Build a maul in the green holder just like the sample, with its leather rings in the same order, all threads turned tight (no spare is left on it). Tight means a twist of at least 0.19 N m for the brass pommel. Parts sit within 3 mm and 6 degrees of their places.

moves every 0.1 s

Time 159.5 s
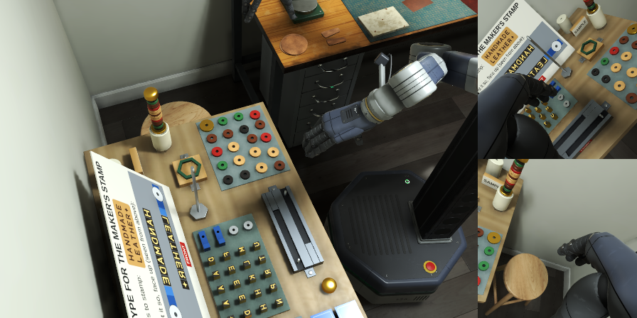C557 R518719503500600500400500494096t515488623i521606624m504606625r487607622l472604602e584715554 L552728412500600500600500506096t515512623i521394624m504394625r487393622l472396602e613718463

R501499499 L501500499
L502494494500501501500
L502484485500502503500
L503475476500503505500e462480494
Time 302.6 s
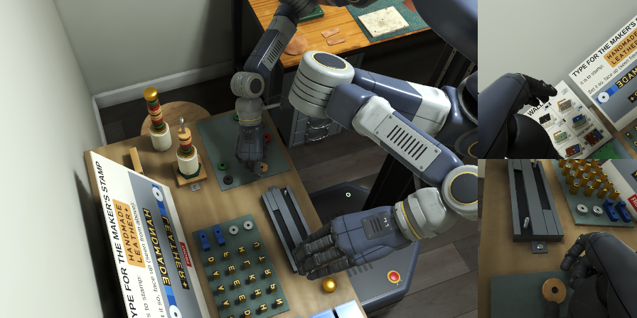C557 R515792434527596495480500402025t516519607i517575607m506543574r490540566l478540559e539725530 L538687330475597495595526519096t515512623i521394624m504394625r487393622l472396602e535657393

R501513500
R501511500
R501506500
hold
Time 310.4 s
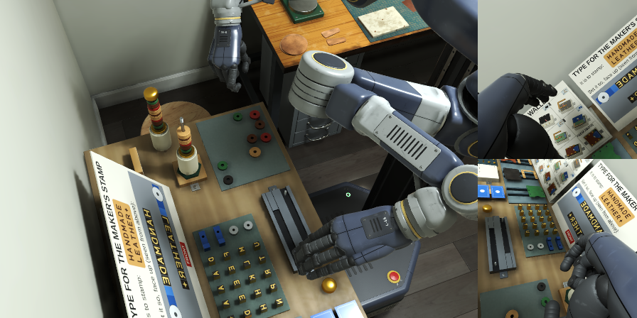C557 R503723452528595491472499404024t516520607i516574607m506544575r490541566l478539559e533699545 L538687330475597495595526519096t515512623i521394624m504394625r487393622l472396602e535657393

R537527516501496501500e539520511
R525538510500497500500e535523504
R515547506500498500500e530524499
R508550503e524522496
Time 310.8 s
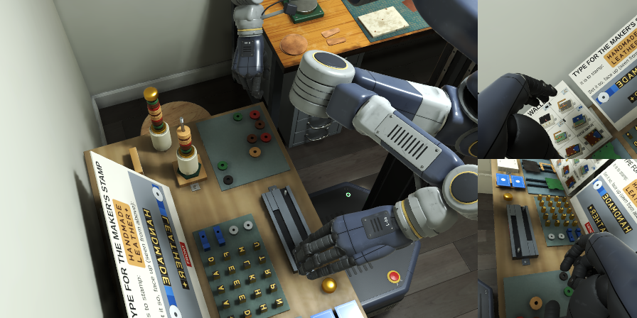C557 R515739458528596493476499403024t516520607i516574607m506544575r490541566l478539559e549709548 L538687330475597495595526519096t515512623i521394624m504394625r487393622l472396602e535657393

R505551502e520520494
R505551502500499501500
R506551502500498501500
R506550502
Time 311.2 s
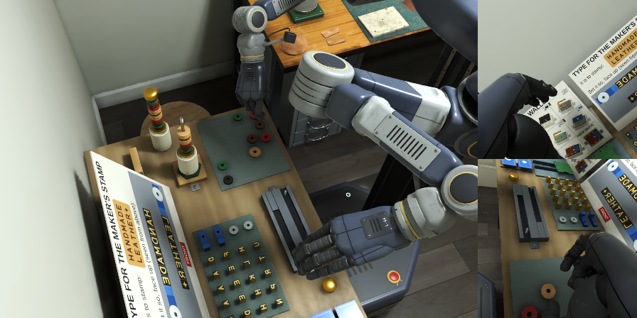C557 R517762459528596493478499402024t516520607i516574607m506544575r490541566l478539559e558717545 L538687330475597495595526519096t515512623i521394624m504394625r487393622l472396602e535658393

R505550501501499501500e509511493
R505550501e499502498
R504547502e497501498
R504540502500499501500
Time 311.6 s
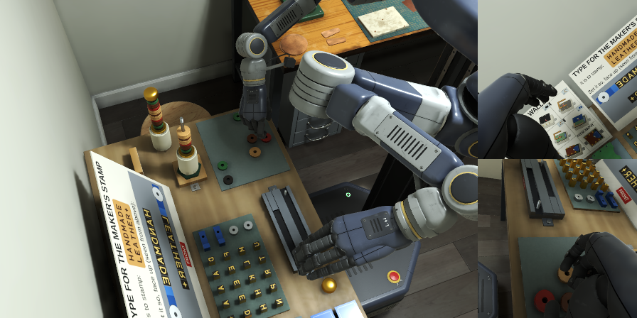C557 R518784460528596494479500402024t516520607i516574607m506544575r490541566l478539559e560720543 L538687330475597495595526519096t515512623i521394624m504394625r487393622l472396602e535657393

R504526501
R502511500
hold
R501499500
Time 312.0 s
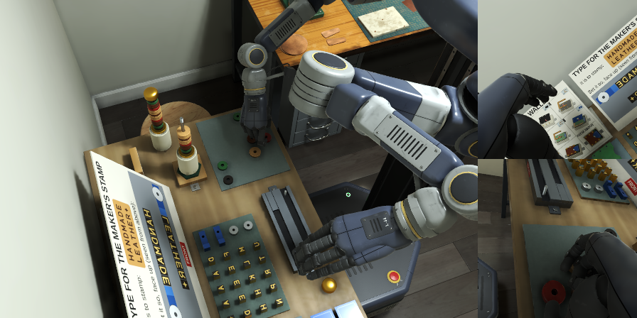C557 R519791460527596494480500402024t516520607i516574607m506544575r490541566l478539559e560722541 L538687330475597495595526519096t515512623i521394624m504394625r487393622l472396602e535657393

hold
R501502500
R500508500
R501512500
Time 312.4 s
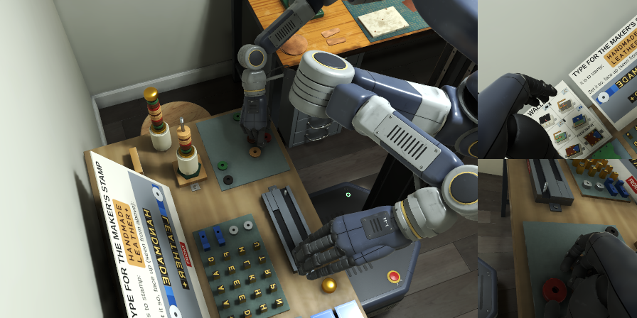C557 R519794460527596494480500402024t516520607i516574607m506544575r490541566l478539559e560723540 L538687330475597495595526519096t515512623i521394624m504394625r487393622l472396602e535657393

R501513500
R501510500
hold
hold
hold
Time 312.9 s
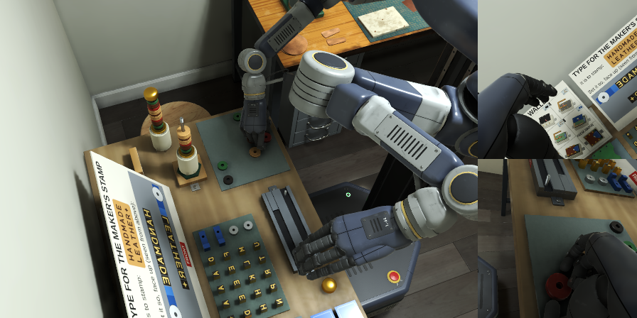C557 R519797460527596494480500402024t516519606i516574607m506544575r490541566l478539559e560724539 L538687330475597495595526519096t515512623i521394624m504394625r487393622l472396602e535657393

Rt501504500i501495500
hold
Ri501495500
Ri500495500
